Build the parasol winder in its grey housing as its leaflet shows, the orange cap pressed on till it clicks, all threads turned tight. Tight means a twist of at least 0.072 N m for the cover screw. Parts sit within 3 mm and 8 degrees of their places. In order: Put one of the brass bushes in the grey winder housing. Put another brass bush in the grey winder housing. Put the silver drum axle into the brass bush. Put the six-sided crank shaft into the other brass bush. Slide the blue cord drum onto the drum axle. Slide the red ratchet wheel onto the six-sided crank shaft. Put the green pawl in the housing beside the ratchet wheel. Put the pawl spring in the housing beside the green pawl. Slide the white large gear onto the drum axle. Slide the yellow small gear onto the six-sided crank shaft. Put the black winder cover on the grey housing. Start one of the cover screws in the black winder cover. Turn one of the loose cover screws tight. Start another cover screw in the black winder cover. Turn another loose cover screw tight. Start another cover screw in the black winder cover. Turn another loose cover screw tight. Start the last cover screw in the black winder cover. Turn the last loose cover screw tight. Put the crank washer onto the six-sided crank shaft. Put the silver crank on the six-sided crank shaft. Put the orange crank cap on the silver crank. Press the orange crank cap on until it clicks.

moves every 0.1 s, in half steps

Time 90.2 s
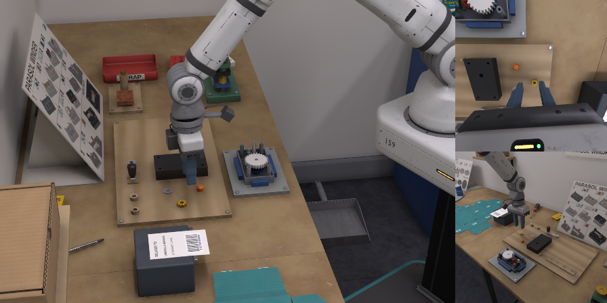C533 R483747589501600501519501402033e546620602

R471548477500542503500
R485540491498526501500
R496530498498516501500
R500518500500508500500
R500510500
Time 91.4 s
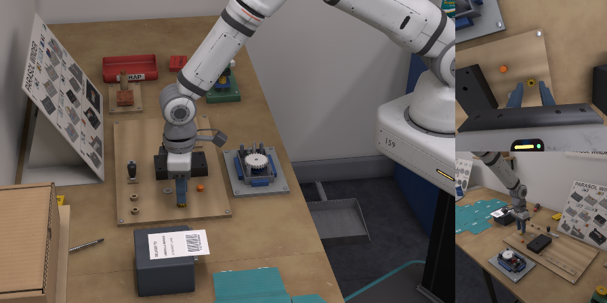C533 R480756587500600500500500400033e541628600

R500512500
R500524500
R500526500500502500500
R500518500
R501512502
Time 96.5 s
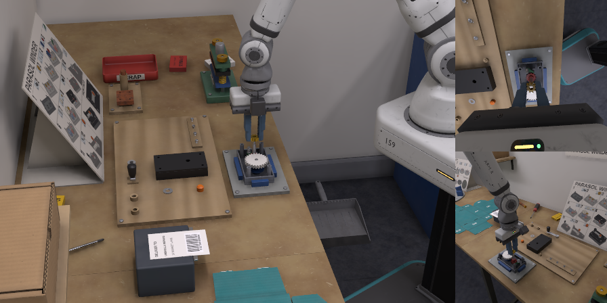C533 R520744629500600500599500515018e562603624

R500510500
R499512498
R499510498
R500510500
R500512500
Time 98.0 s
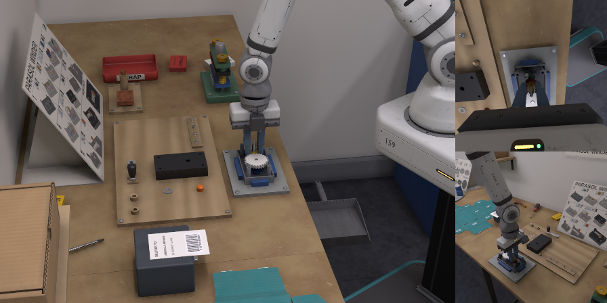C533 R520754629500600500599500515018e555609625

R500500500500498500510
R500500500500498500508
hold
hold
R501492502
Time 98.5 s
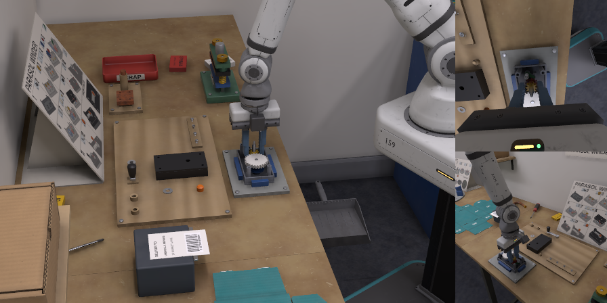C533 R520754629500600500599500516026e555609625

R501478502
R500464500
R500454500
R489450499500512500540
R468448495500532500540
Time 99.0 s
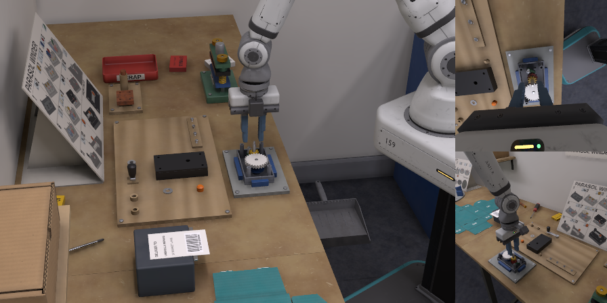C533 R518743629499600500600501509026e562603624

R441458491500556500540
R420476488499576498540
R409490487500586500540
R406500486502590499534
R409508487500592500500
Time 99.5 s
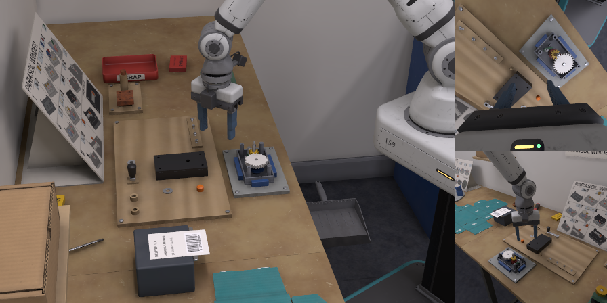C533 R496738625500600500580500440070e557607621

R409518487500592500500
R417526490501586502500
R430534490501572502500
R450538492501556502500
R471538496500538500500
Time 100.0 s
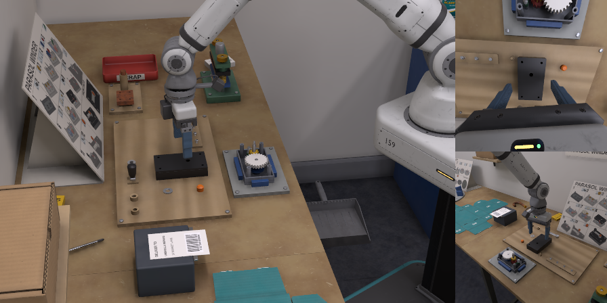C533 R478747623501600500525500403081e544621620

R486532499498524501500
R494522499500514503500
R497514500501508502500
R500508500
R500504500
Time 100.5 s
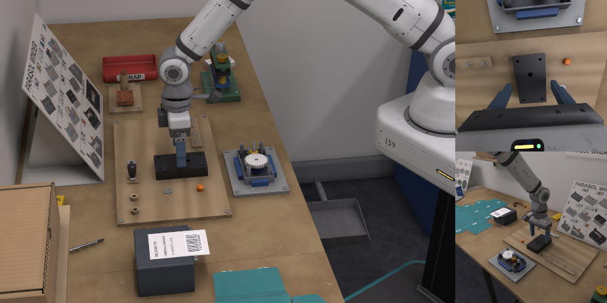C533 R476751623500600500516500401081e541626620

hold
hold
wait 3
R500512500
R500526500
R500530500
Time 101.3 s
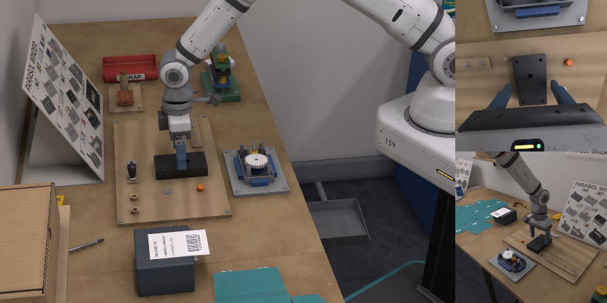C533 R476754622500600500516500401081e539628620

R501526502
R503520500
R500514500
R500508500
R500504500
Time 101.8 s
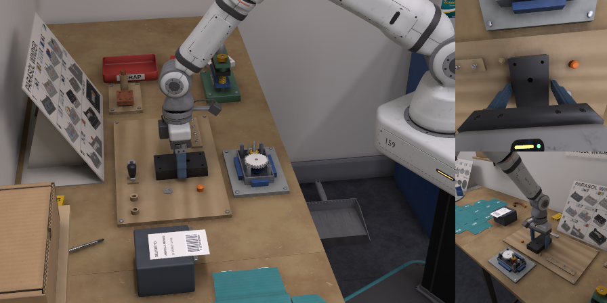C533 R476759623500600500516500401081e538631620

hold
R500500500500500500494
hold
R500500500500500500494
R500500500500500500494
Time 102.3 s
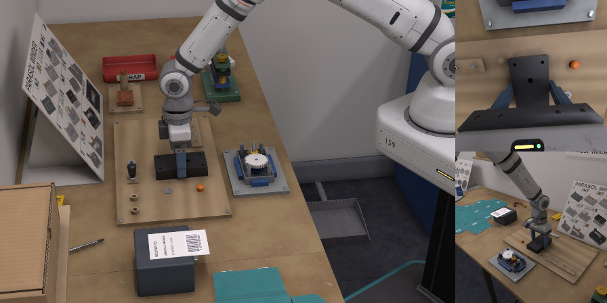C533 R476759623500600500516500401072e537631620

R502500499500500500494
hold
hold
R500500500500500500494
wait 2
R501484502
R501464502500494500500
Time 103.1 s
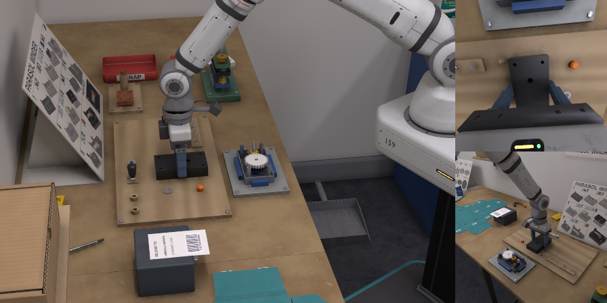C533 R476759622500600500516500401069e538630620

R511438501500474500500
R524424501499454498500
R551424502499432498500
R575436503500416500500
R592452502500408500500
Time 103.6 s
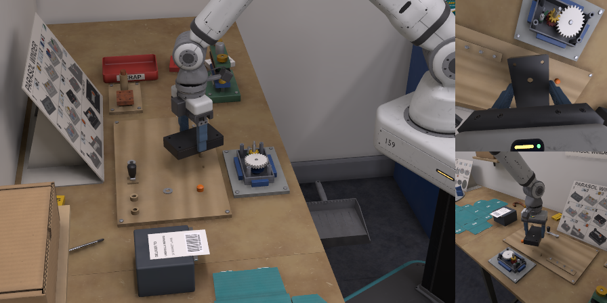C533 R487741623500600500561500421069e550614620

R599466501499404498500
R603480503499404498500
R605492505499406498500
R596508504499418498500
R581524501500436500500
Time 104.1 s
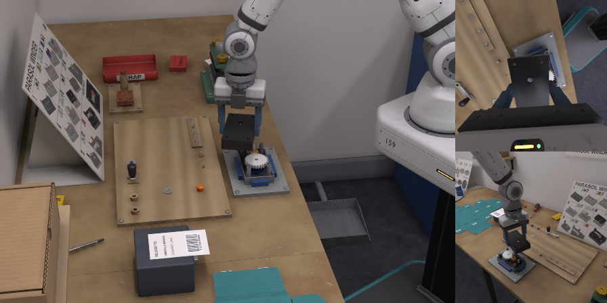C533 R514737624500600500600500494069e564601620

R550536501500458500500
R524540501502476499500
R507534502
R502524499500498500500
R500514500
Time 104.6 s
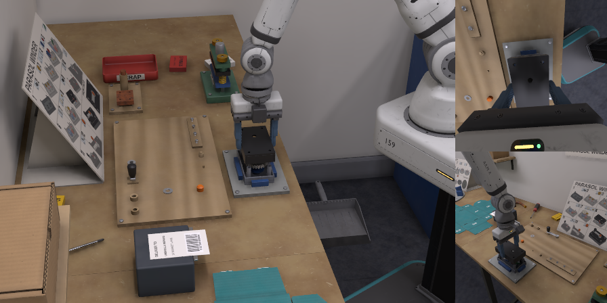C533 R521746624500600500599500515069e561604621

R500508500
hold
hold
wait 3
R500500500
R500502500
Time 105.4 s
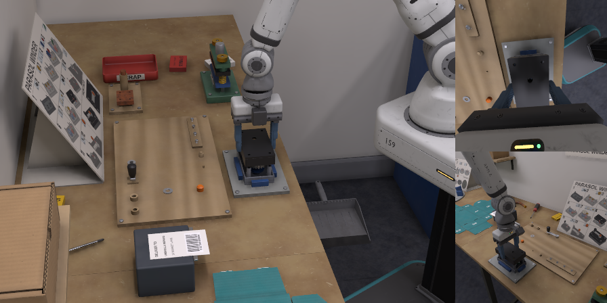C533 R521747624500600500599500515069e560604621

R500506500
R500510500
R500510500
R500510500
R500512500
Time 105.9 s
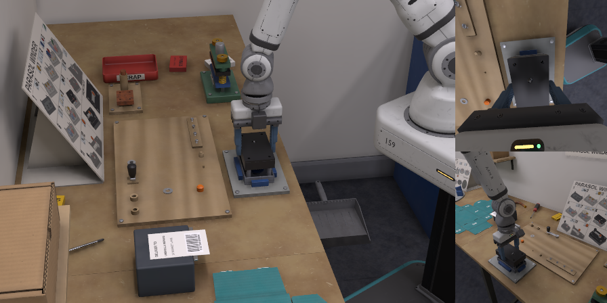C533 R521750624500600500599500515069e558606621

R500516500
R502518499
R502518499
R500514500
R500508500
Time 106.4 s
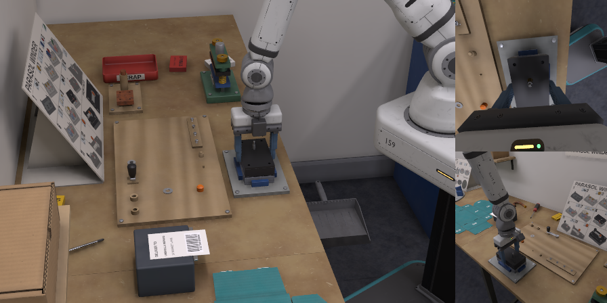C533 R521754624500600500599500515069e555609621

hold
R500500500
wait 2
R500500500499500498510
R500500500499500498506
hold
